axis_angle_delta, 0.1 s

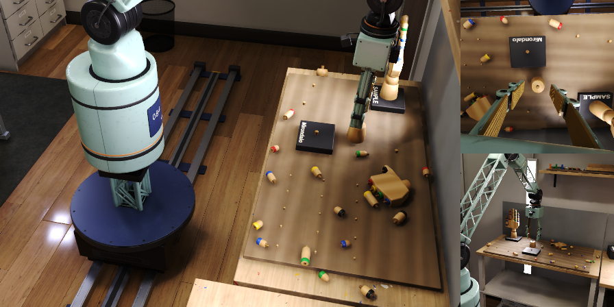R 792 -160 107, -3 0 -100, 17 99 -1, 74. Base. Camera 690 -1370 917, -16 75 -64, 98 21 0

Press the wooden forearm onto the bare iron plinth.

position: 1.7 1.1 -0.1; rotation: 0.20 -0.94 -0.28 1.6
base: 0.0 0.0 0.0
